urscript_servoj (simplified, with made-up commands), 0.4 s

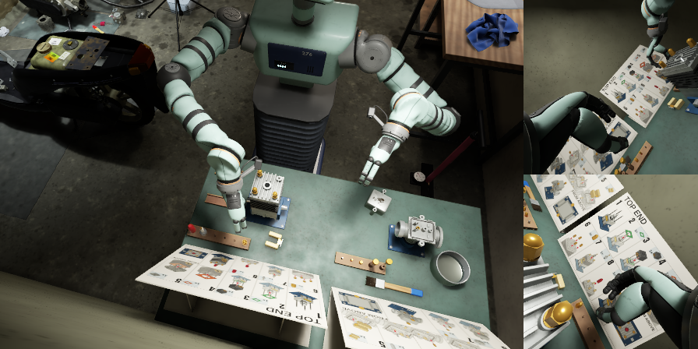R joints 105 40 -80 71 96 -68 57, 673 -41 158, 0 0 -100, 94 35 0, 23, tips 13 21 104, 20 57 106, 5 57 105. L joints 39 64 6 132 84 -92 60, 508 260 242, 41 -13 -90, -86 26 -43, 37, tips 12 -14 105, 17 -64 105, 4 -64 106. Torso joints 185. Base. Camera 933 93 969, -45 -12 -89, -24 97 -1
right: servoj([1.8263, 0.6985, -1.3895, 1.2312, 1.6804, -1.1898, 0.9935])
right: rq_move(182)
right: set_thumb([0.013, 0.021, 0.104])
right: set_index([0.020, 0.057, 0.106])
right: set_middle([0.005, 0.057, 0.105])
left: servoj([0.6728, 1.1175, 0.1109, 2.2979, 1.4719, -1.6139, 1.0486])
left: rq_move(137)
left: set_thumb([0.012, -0.014, 0.105])
left: set_index([0.017, -0.064, 0.105])
left: set_middle([0.004, -0.064, 0.106])
set_torso([0.185])
set_base([0.000, 0.000, 0.0000])

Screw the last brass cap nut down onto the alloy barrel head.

right: servoj([1.7019, 0.6285, -1.2674, 1.0553, 1.7968, -1.0968, 0.4515])
right: set_index([0.021, 0.056, 0.106])
left: rq_move(138)
left: set_middle([0.004, -0.064, 0.105])
set_base([0.000, 0.000, -0.0001])
